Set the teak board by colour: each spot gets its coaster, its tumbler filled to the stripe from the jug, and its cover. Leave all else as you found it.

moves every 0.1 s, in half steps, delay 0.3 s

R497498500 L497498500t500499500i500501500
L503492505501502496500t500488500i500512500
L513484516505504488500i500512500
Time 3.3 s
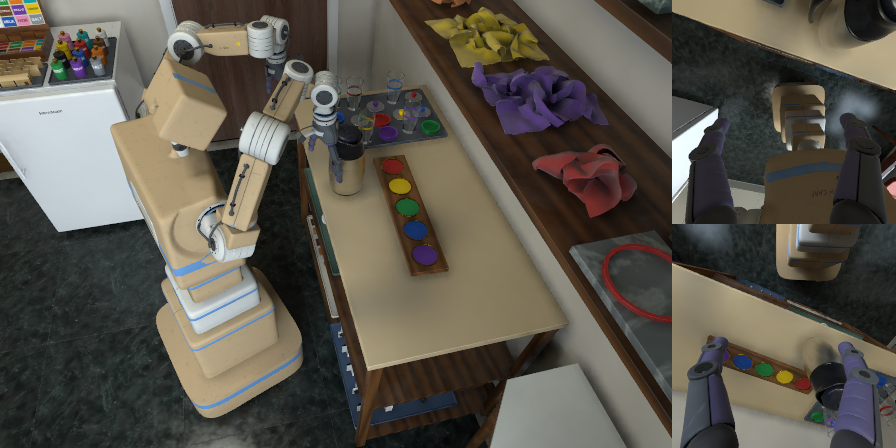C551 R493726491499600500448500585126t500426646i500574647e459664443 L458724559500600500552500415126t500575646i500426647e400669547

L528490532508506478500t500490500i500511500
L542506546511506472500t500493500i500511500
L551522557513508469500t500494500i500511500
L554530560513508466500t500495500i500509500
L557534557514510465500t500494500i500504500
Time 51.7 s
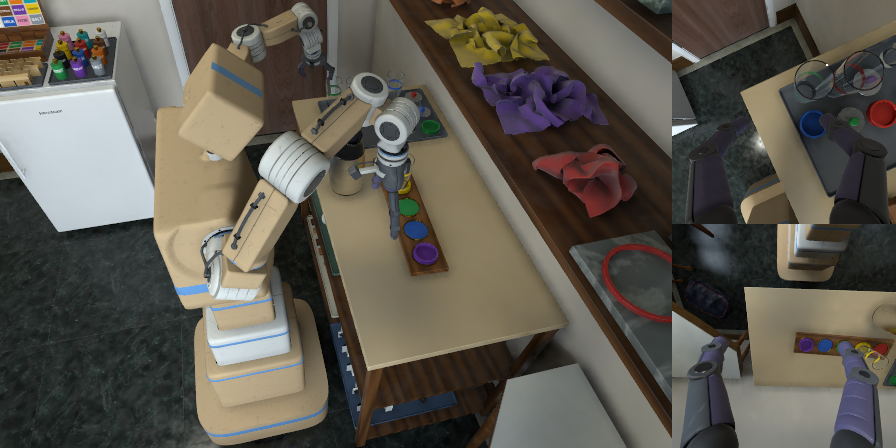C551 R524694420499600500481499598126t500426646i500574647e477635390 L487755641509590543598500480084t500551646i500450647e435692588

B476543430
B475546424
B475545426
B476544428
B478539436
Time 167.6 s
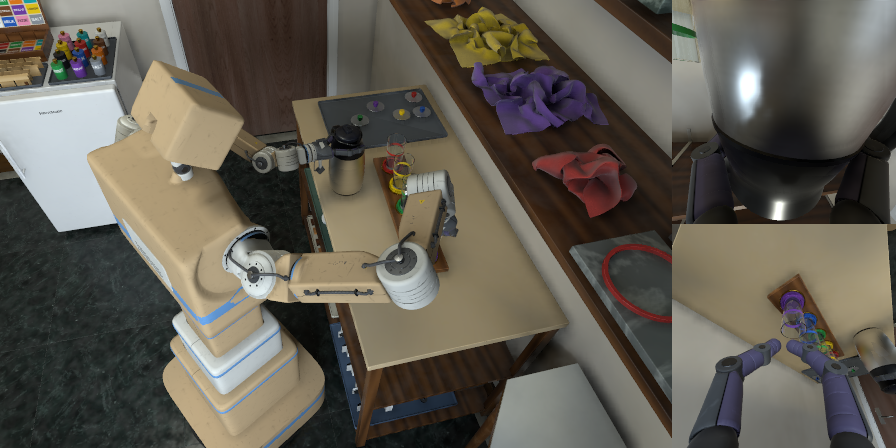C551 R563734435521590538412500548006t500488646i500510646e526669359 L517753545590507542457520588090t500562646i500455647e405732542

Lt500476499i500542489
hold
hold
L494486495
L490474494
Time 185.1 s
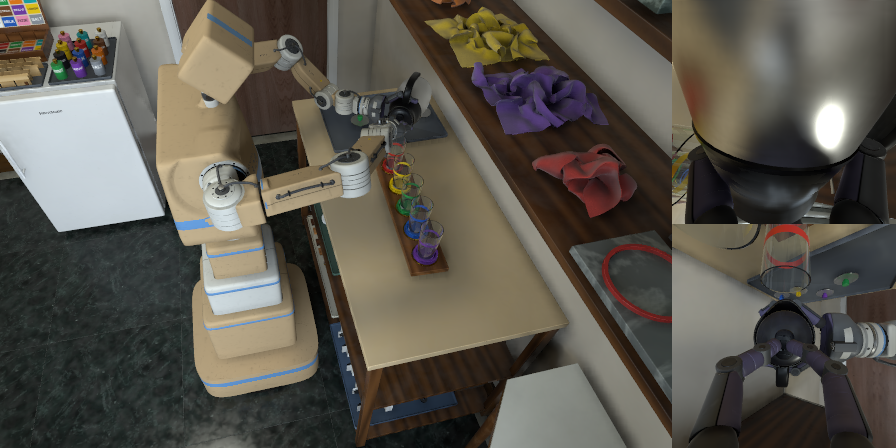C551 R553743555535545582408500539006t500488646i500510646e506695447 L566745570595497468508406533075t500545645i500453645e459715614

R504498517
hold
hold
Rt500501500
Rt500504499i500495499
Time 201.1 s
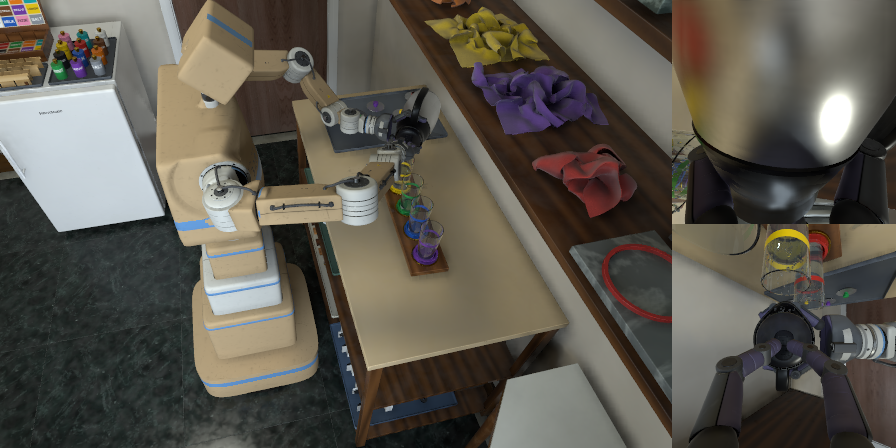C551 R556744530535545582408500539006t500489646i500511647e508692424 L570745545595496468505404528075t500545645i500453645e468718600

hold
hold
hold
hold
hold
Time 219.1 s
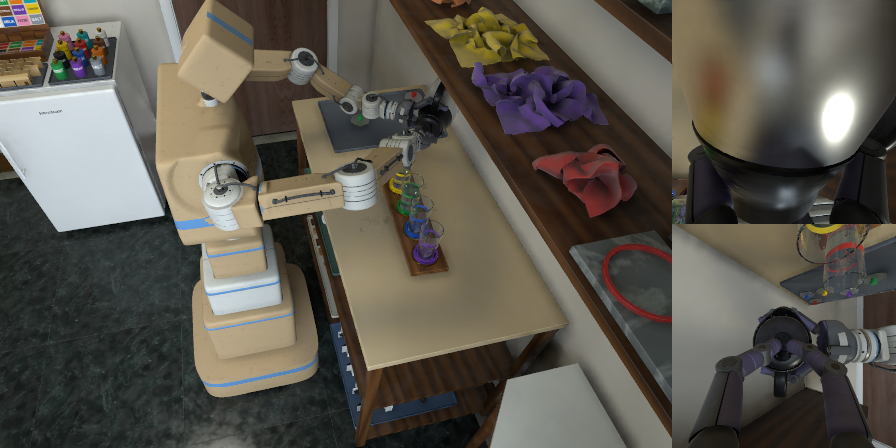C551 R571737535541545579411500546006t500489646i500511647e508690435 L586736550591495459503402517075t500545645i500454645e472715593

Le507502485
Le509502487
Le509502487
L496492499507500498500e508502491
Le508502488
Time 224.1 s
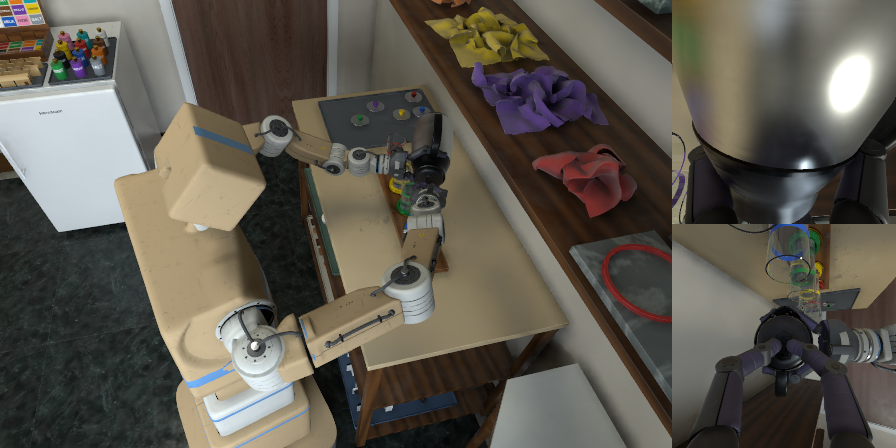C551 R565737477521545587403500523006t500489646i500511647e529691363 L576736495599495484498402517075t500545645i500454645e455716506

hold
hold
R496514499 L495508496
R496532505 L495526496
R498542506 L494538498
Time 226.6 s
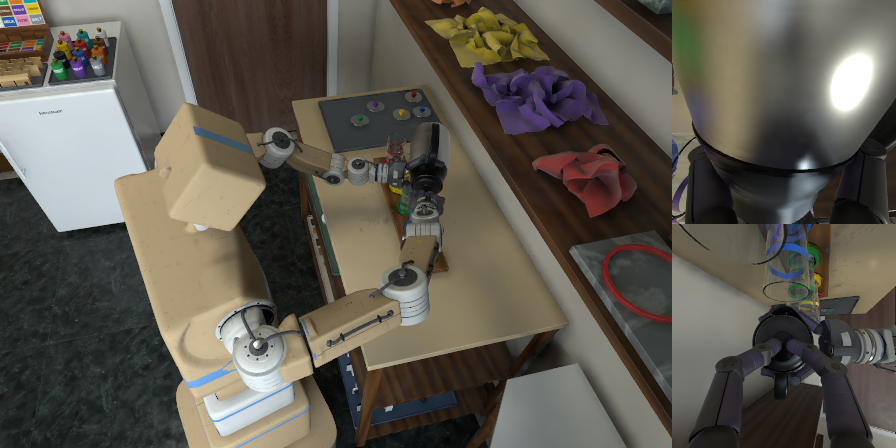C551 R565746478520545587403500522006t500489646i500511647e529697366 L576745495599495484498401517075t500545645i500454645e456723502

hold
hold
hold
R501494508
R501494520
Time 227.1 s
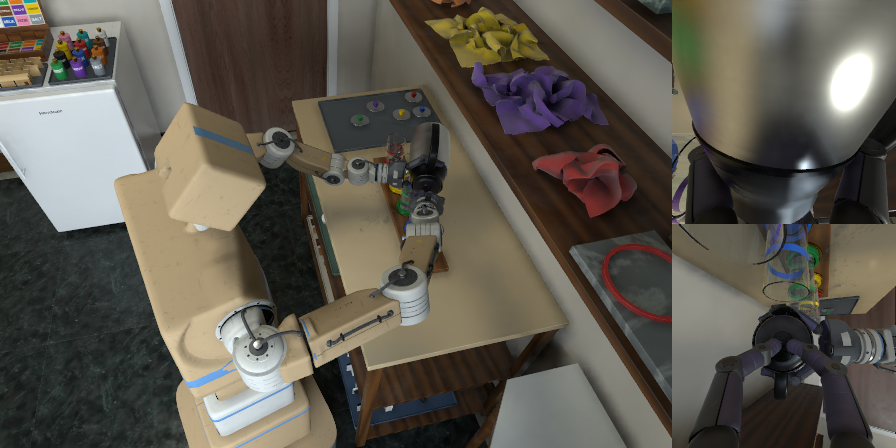C551 R565746478520545587403500522006t500489646i500511647e529697366 L576745495599495484498401517075t500545645i500454645e456723502

R501494517
hold
L495492488
hold
hold
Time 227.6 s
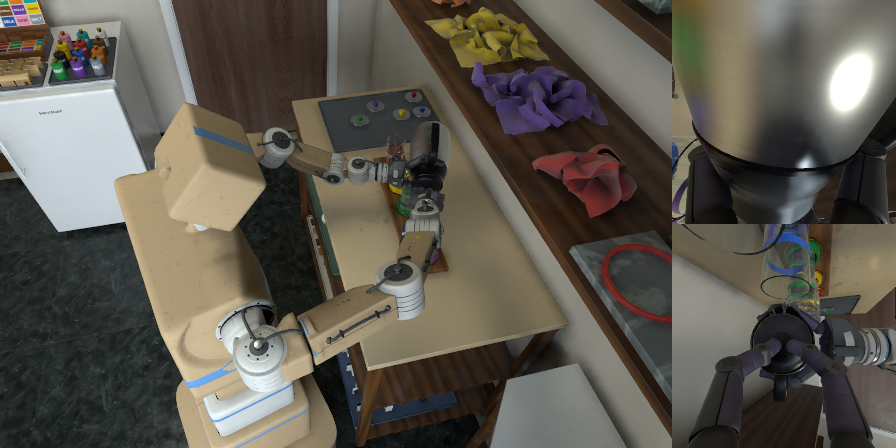C551 R565746481520546587402500522006t500489646i500511646e527698370 L576744496599495485498401516075t500545645i500454645e456723502

hold
Ri500499500
R497496500
Rt500501500
Ri500499501
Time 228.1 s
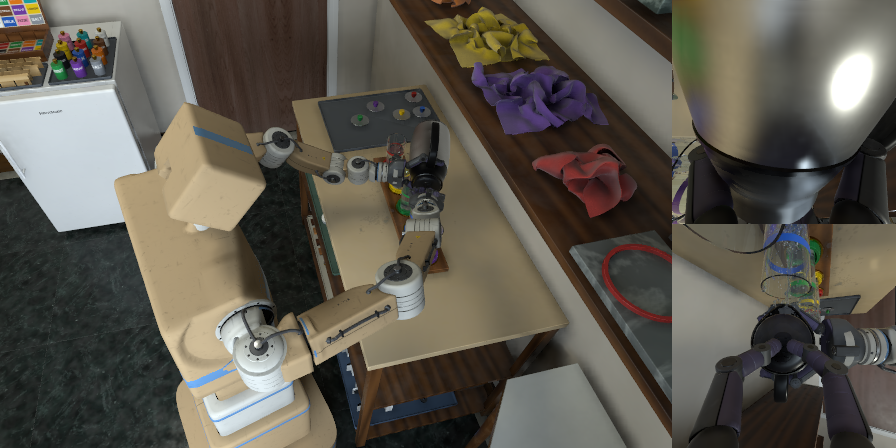C551 R565746481520545587402500522006t500489646i500511646e527698369 L576744496599495485498401516075t500545645i500454645e456723502

hold
hold
hold
Rt500500501
hold
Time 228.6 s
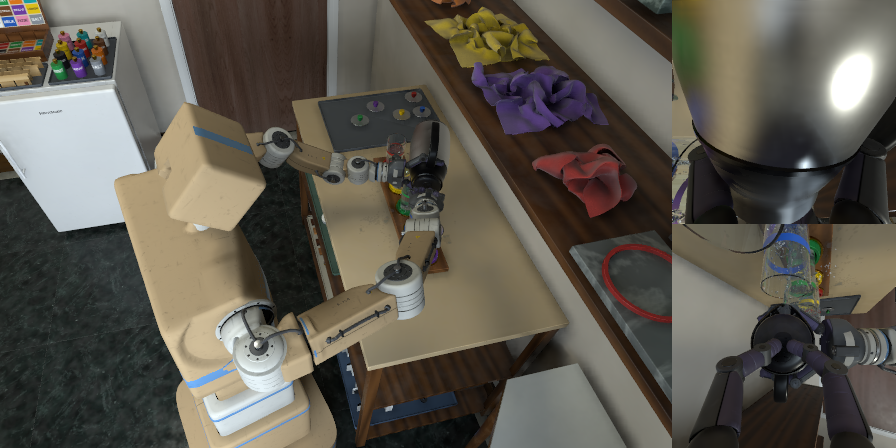C551 R565746481520545587402500522005t500489646i500511647e527698370 L576744496599495485498401516075t500545645i500454645e456723502

hold
Rt500499500
hold
hold
R498496499t500499500
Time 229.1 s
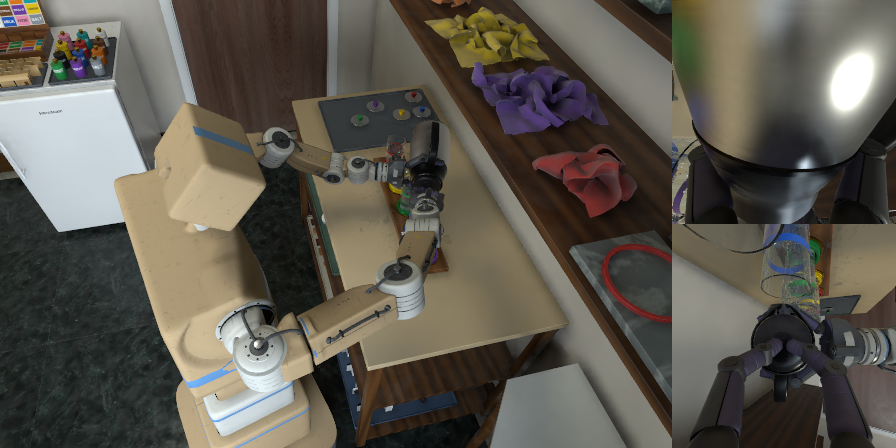C551 R565745481520545587402500522004t500490646i500511647e527698369 L576744496599495485498401516075t500545645i500454645e456723502

R498496493t500499500
R496498486
R494498482
R494498479
Ri500501500
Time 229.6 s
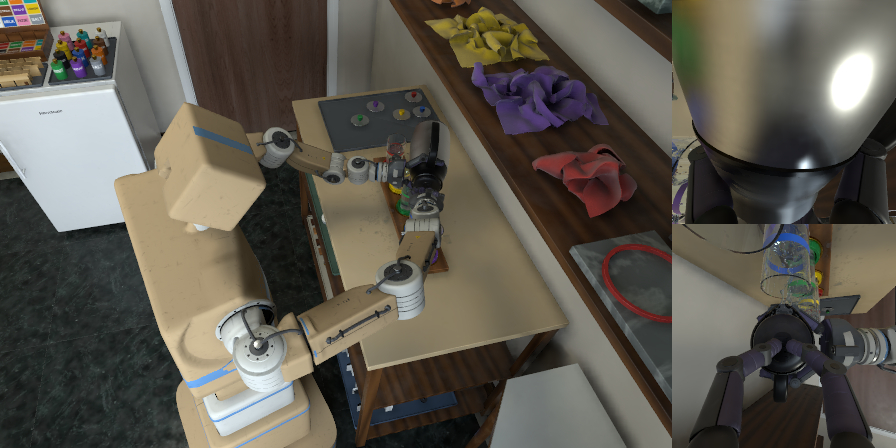C551 R565745481520545587402500522005t500489646i500510647e527698369 L576744496599495484498401516075t500545645i500454645e456723502

R497496492
hold
hold
hold
hold
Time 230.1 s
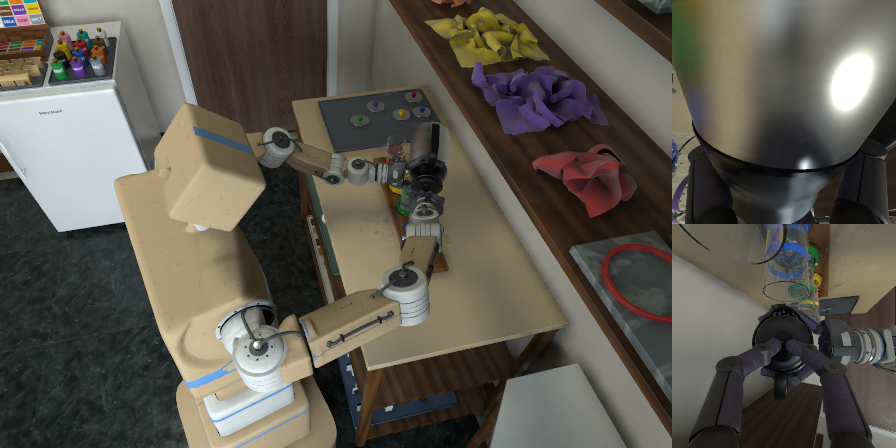C551 R565746478520545587403500522005t500488646i500510647e529697366 L576744495599495484498401516075t500545645i500454645e456722502

hold
hold
hold
hold
hold
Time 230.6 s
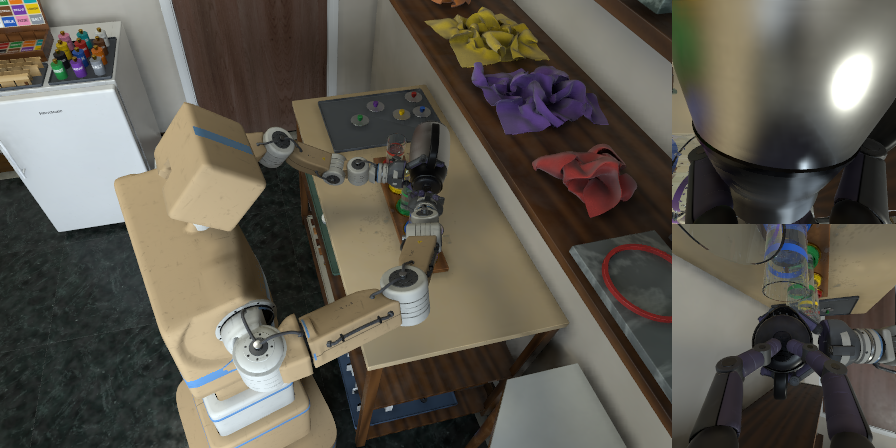C551 R565746478520545587403500522006t500488646i500511647e529697366 L576744495599495484498401516075t500545645i500454645e456722502

hold
hold
hold
R502496510
R505496522
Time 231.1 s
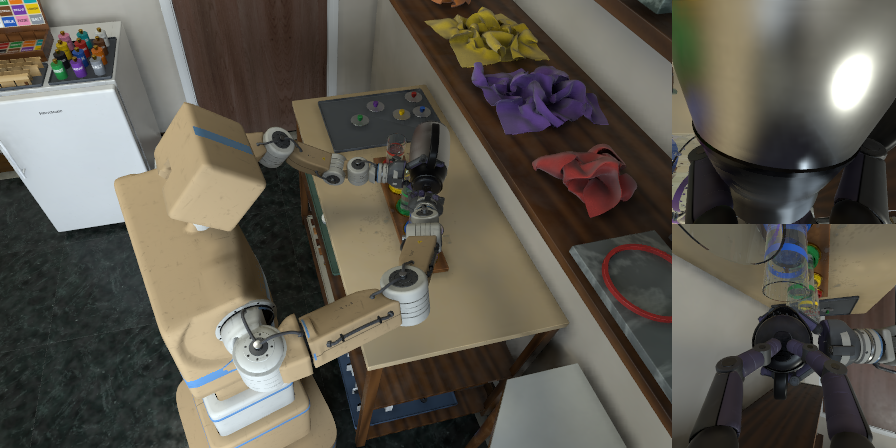C551 R565746478520545587403500522006t500488646i500511647e529697366 L576744495599495484498401516075t500545645i500454645e456722502

R501496517
R498496506i500499500
hold
hold
Rt500501500
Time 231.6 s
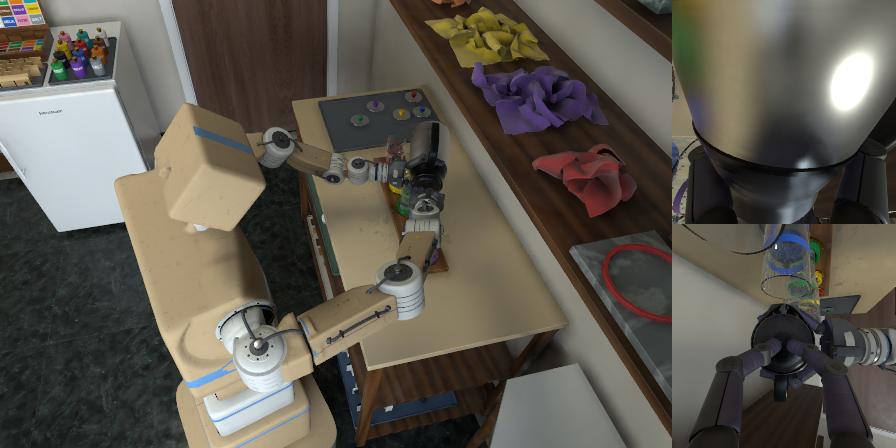C551 R565746481520545587402500522006t500489646i500511647e527698369 L576744496599495485498401516075t500545645i500454645e456723502

hold
hold
R497496497
R495496488
R493498478i500498500
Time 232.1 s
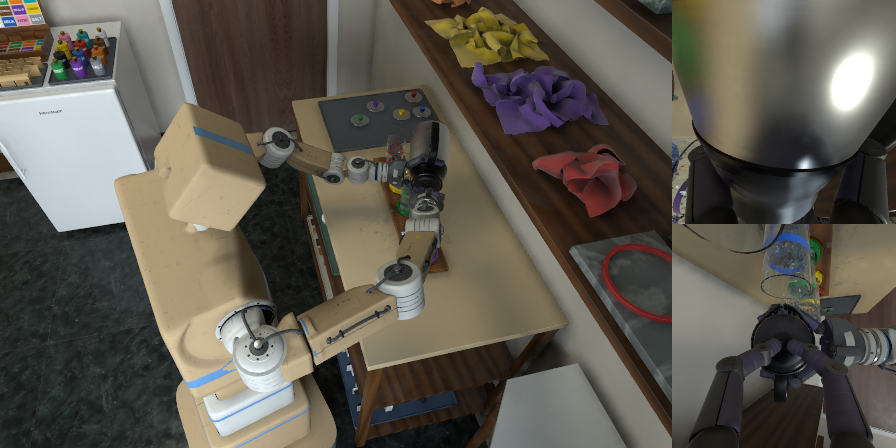C551 R565746481520545587402500522006t500489646i500511647e527698369 L576744496599495485498401516075t500545645i500454645e456723502

R494498479
R496496486
hold
hold
Ri500501500
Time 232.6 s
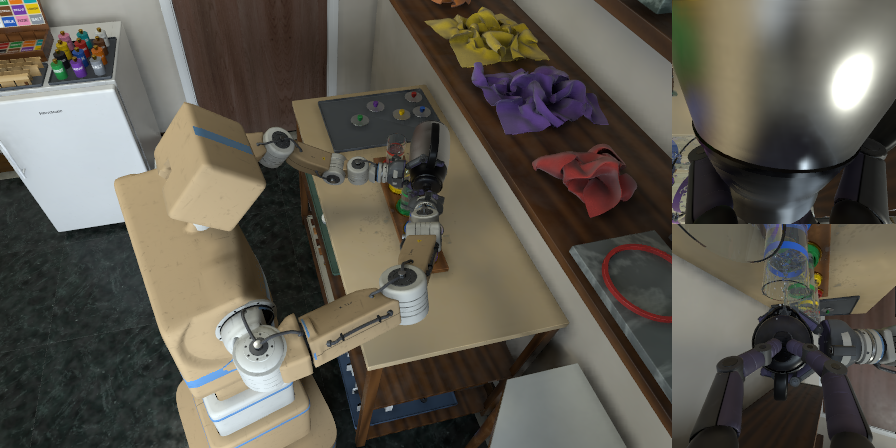C551 R565746478520545587403500522005t500489646i500510647e529698366 L576744495599495484498401516075t500545645i500454645e456722502

hold
hold
hold
hold
hold
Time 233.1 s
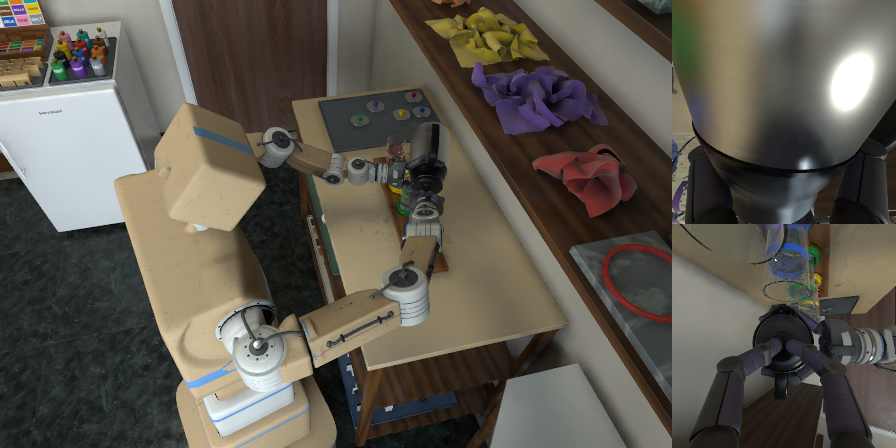C551 R565746478520545587403500522004t500489646i500510647e529698366 L576745495599495484498401516075t500545645i500454645e456722502

hold
hold
hold
hold
hold
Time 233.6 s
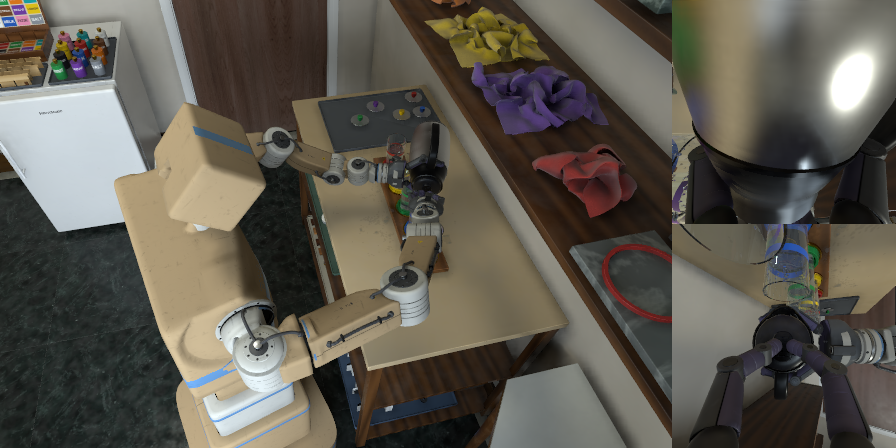C551 R565746478520545587403500522005t500489646i500511647e529697366 L576744495599495484498401516075t500545645i500454645e456722502

hold
hold
R497494482 L497488482
R500490466 L500484466508500499500
R503488450t500499500 L502480449511500499500
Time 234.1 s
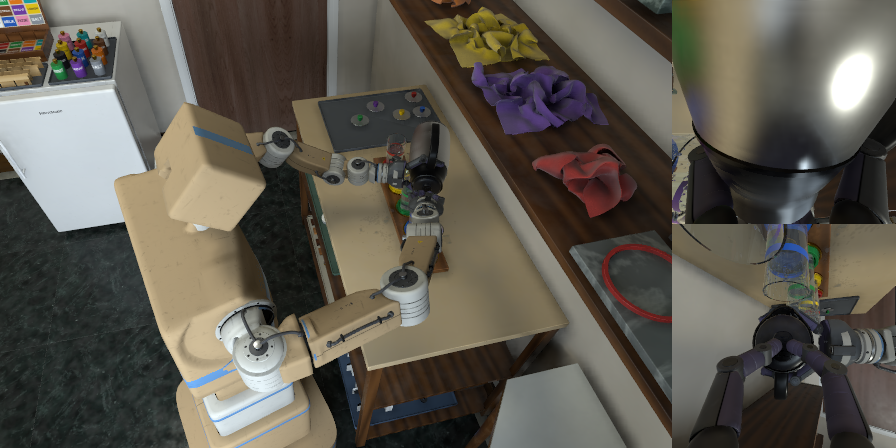C551 R565746478520545587403500522005t500489646i500511647e529697366 L576744495599495484498401516075t500545645i500454645e456722502

R504490443502500501500e515486455 L503482442513500500500
R505494439e515490449 L504486437513500500500
R505498436 L504492437513500500500
R504508437 L502498436513502500500
R504508443 L503500442511502499500
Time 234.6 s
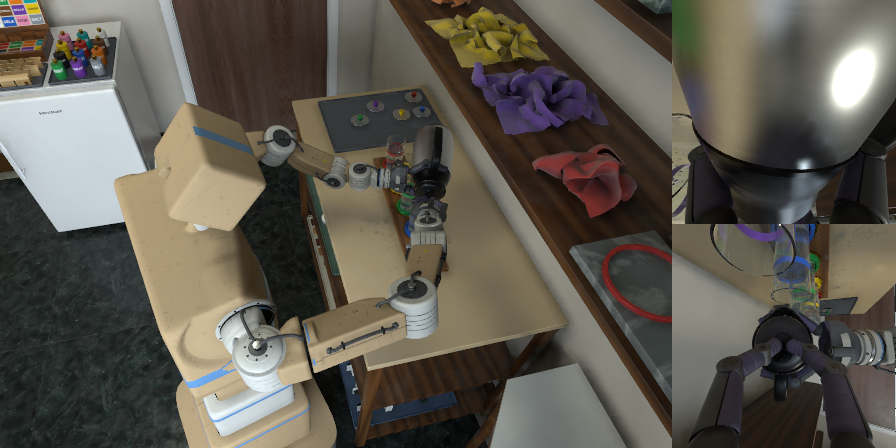C551 R566744469520545587403500523005t500489646i500511647e532695357 L577742486599495484497401514075t500545645i500454645e457720501

R505510451 L502502449511500499500
R501508462 L501502462
R498504477 L498498477
hold
R497496500
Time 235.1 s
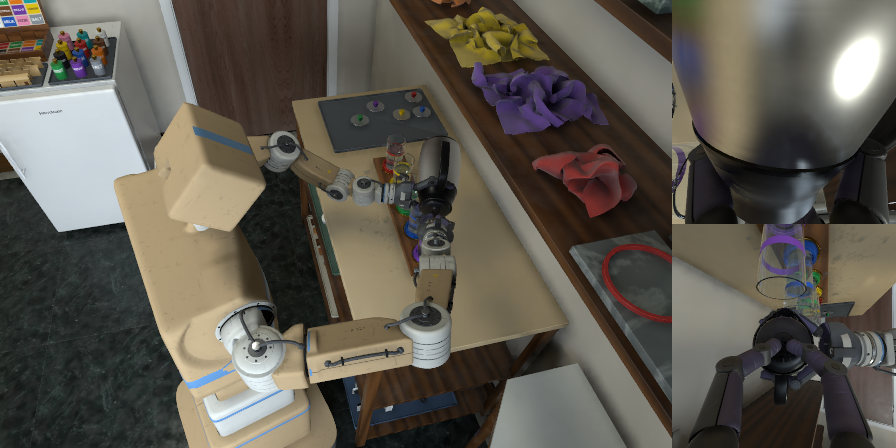C551 R568746455520545587403500523006t500488646i500511647e535695343 L579744471599495484497400509075t500545645i500454645e460721495

hold
hold
hold
hold
hold
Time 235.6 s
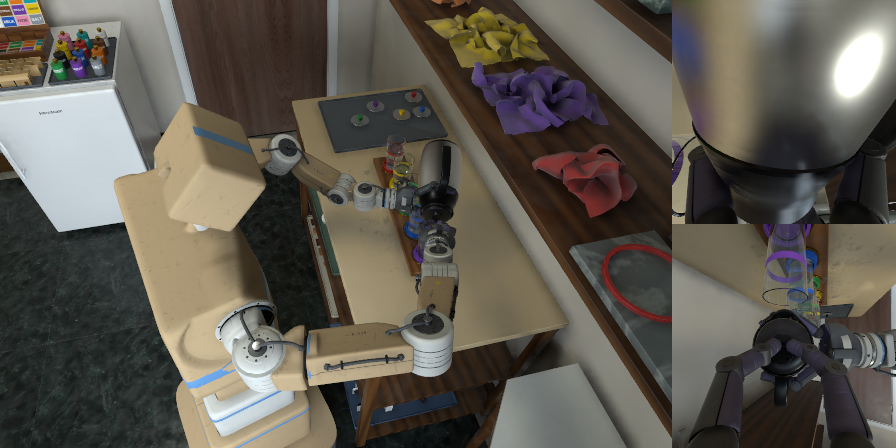C551 R568747452520545587403500523006t500488646i500511647e535695340 L579744469599496484497400508075t500545645i500454645e461722494

R496498502
L496494502
hold
R497496500
hold
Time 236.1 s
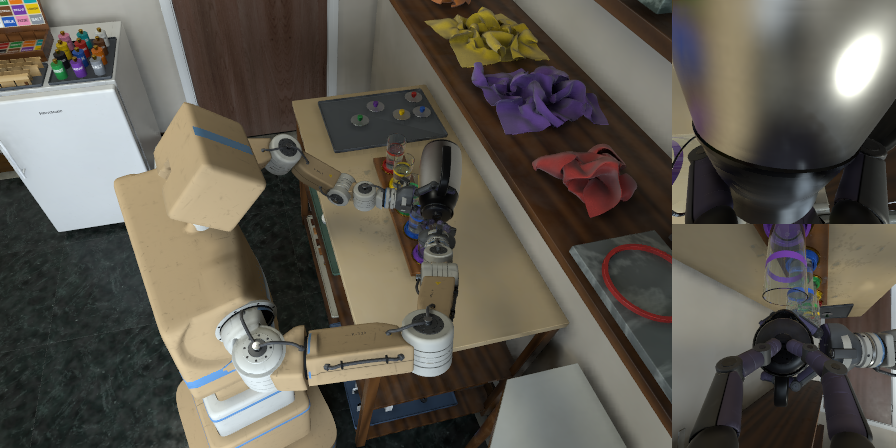C551 R568747452520545587403500523006t500488646i500511647e535695341 L579744469599496484497400508075t500545645i500454645e461721494

hold
hold
hold
hold
hold
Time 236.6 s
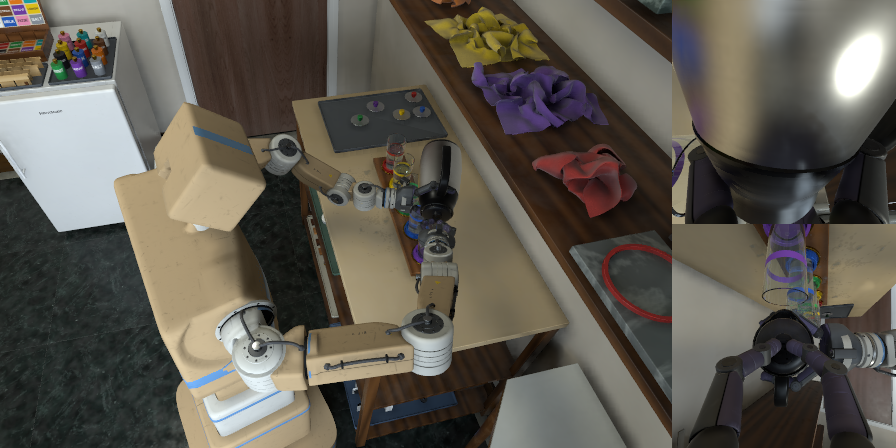C551 R568747452520545587403500523006t500488646i500510647e535695341 L579744469599496484497400508075t500545645i500454645e461722494

hold
hold
hold
hold
hold
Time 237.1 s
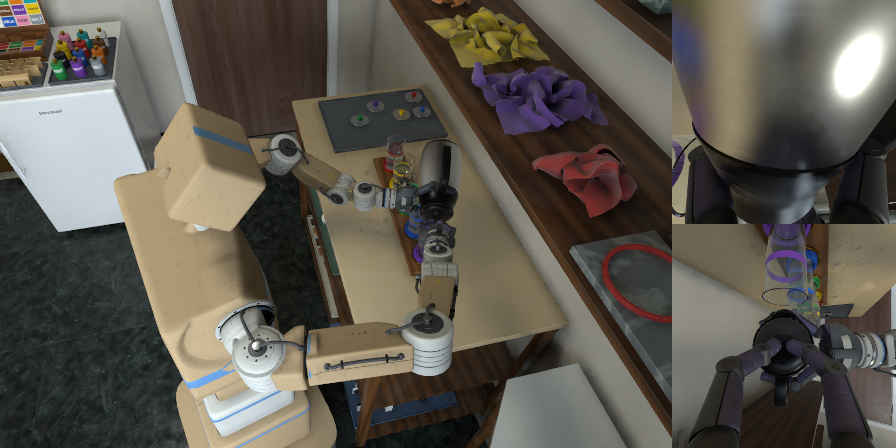C551 R568747452520545587403500523006t500488646i500510647e535695341 L579744469599496484497400508075t500545645i500454645e461722494

hold
hold
R496496502
R500494513
R502492523
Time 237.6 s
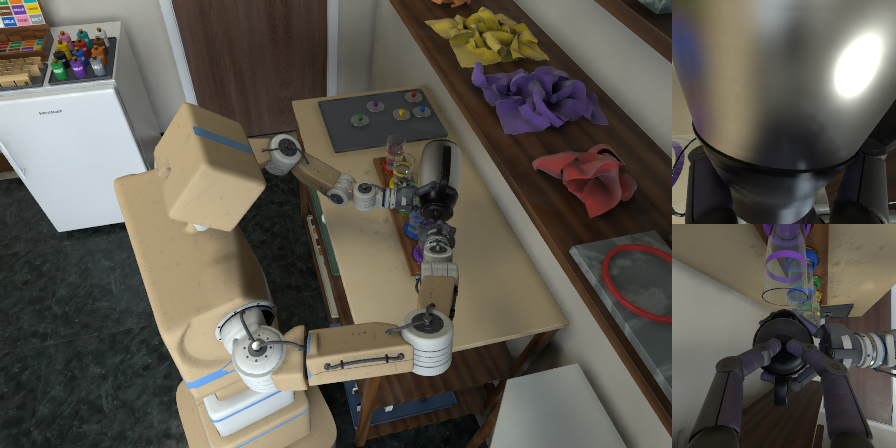C551 R568747452520545587403500523006t500488646i500510647e535695341 L579744469599496484497400508075t500545645i500454645e461722494

R501494520
R499494510500502500500
hold
Rt500501500
hold
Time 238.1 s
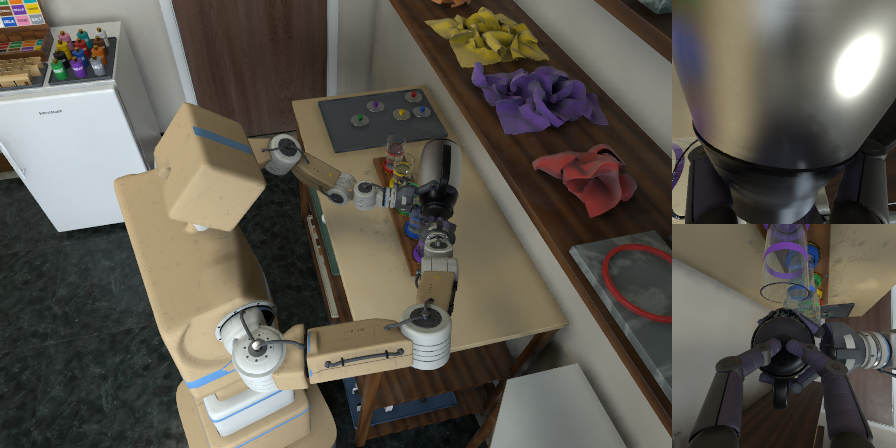C551 R569747455520545587403500522005t500489646i500510646e535695344 L579744470599495484497400508075t500545645i500454645e461722494

hold
Ri500500501
hold
hold
hold
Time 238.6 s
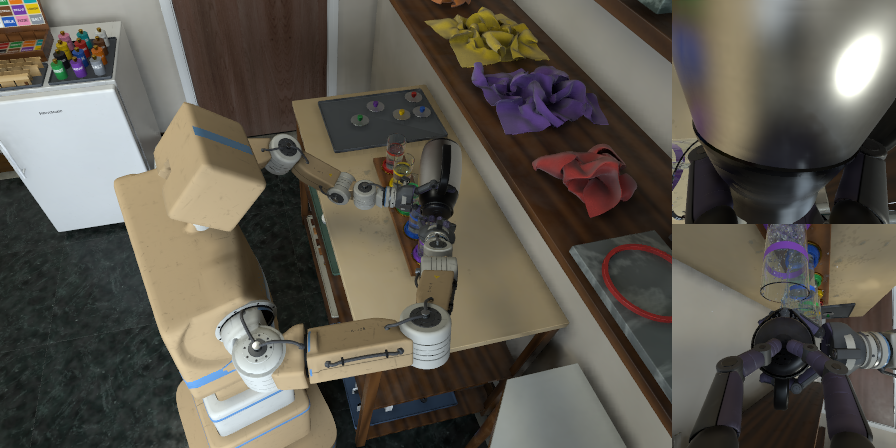C551 R569747455520545587403499523005t500489646i500511646e535695344 L579744470599495484497400508075t500545645i500454645e461722494

hold
hold
hold
hold
hold
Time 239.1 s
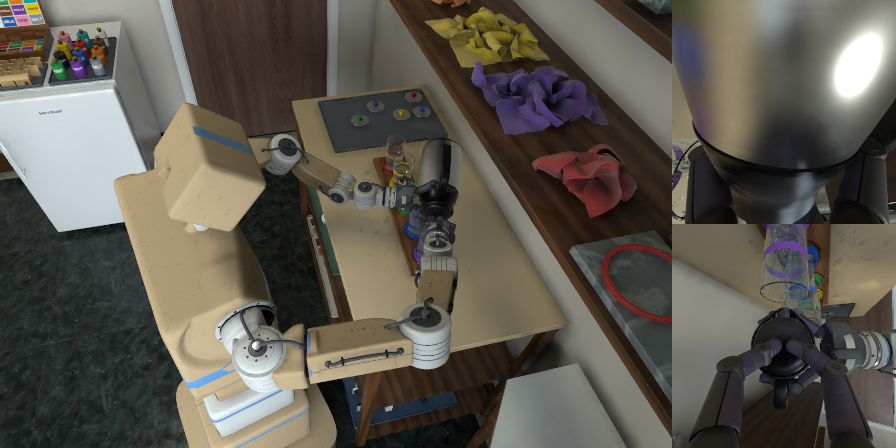C551 R569747455520545587403499523005t500489646i500510646e535695344 L579744470599495484497400508075t500545645i500454645e461722494

Ri500501502
hold
hold
hold
hold
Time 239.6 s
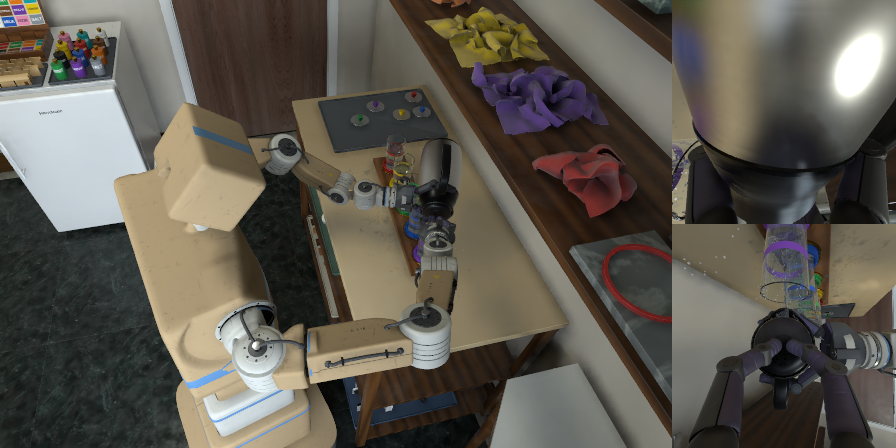C551 R569747455520545587403499523005t500489646i500510646e535695344 L579744470599495484497400508075t500545645i500454645e461722494

hold
Ri500502501
hold
R499496502
R497498492
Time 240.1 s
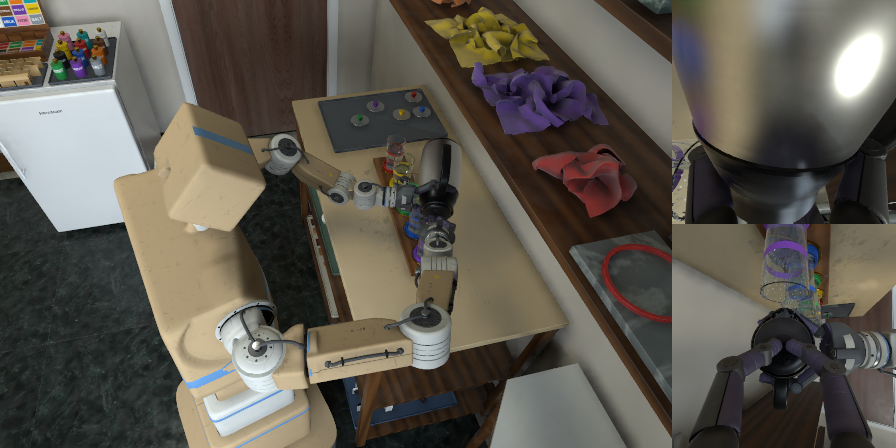C551 R569747455520545587403499523004t500489646i500510647e535695344 L579744470599495484497400507075t500545645i500454645e461722494

R493498481
R492498482
R495498490i500502500
R497498497i500501500
hold
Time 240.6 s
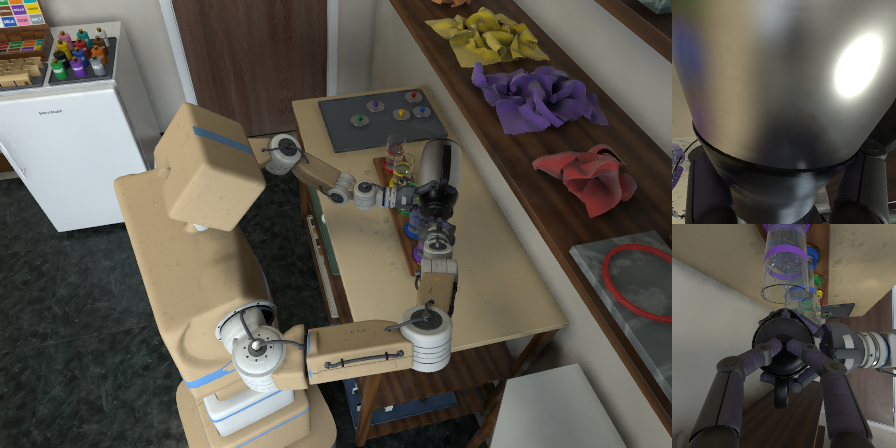C551 R568747453520545587403499523005t500489646i500510647e535695342 L579744469599495484497400508075t500545645i500454645e461722494

Ri500499499
hold
hold
hold
hold
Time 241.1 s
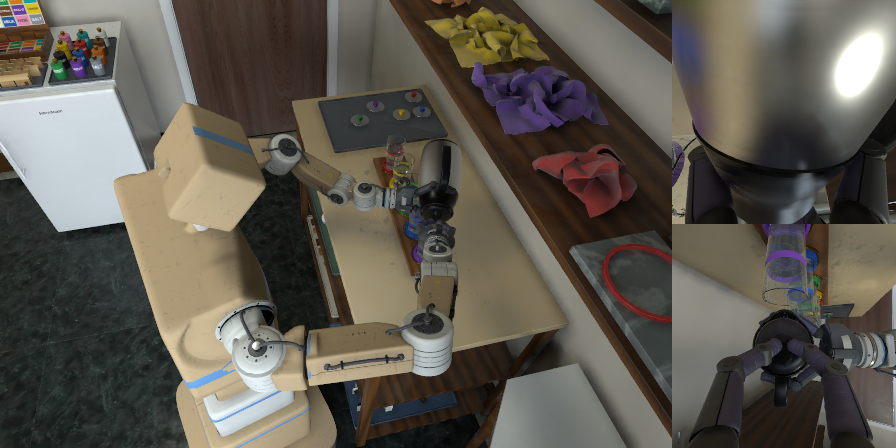C551 R568747452520545587403499523006t500489646i500512647e535695341 L579744469599496484497400508075t500545645i500454645e461722494

hold
hold
hold
hold
hold
